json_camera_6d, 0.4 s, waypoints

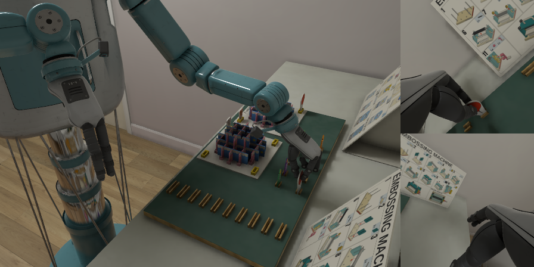R -184 34 634, 3 82 56, 48 49 -73, 96, tips 15 -12 123, 21 106 124, 4 106 125. L 266 110 941, 3 83 56, -86 -26 44, 0, tips 15 -39 125, 16 -54 126, 6 -44 74. Base. Camera 710, -3 -82 -56
{"right": {"position": [-0.184, 0.034, 0.634], "rotation": [0.877, -0.290, 0.383, 0.479, 0.485, -0.731], "gripper": 0.096, "thumb": [0.015, -0.012, 0.123], "index": [0.021, 0.106, 0.124], "middle": [0.004, 0.106, 0.125]}, "left": {"position": [0.266, 0.110, 0.941], "rotation": [-0.507, 0.498, -0.703, -0.861, -0.261, 0.436], "gripper": 0.000, "thumb": [0.015, -0.039, 0.125], "index": [0.016, -0.054, 0.126], "middle": [0.006, -0.044, 0.074]}, "base": [0.000, 0.000, 0.000]}

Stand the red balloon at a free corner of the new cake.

{"right": {"position": [-0.184, 0.034, 0.634], "rotation": [0.877, -0.290, 0.383, 0.480, 0.485, -0.731], "gripper": 0.096, "thumb": [0.015, -0.012, 0.123], "index": [0.021, 0.106, 0.124], "middle": [0.004, 0.106, 0.125]}, "left": {"position": [0.268, 0.108, 0.939], "rotation": [-0.507, 0.497, -0.704, -0.862, -0.271, 0.429], "gripper": 0.000, "thumb": [0.016, -0.049, 0.120], "index": [0.018, -0.043, 0.122], "middle": [0.007, -0.044, 0.070]}, "base": [0.000, 0.000, 0.000]}
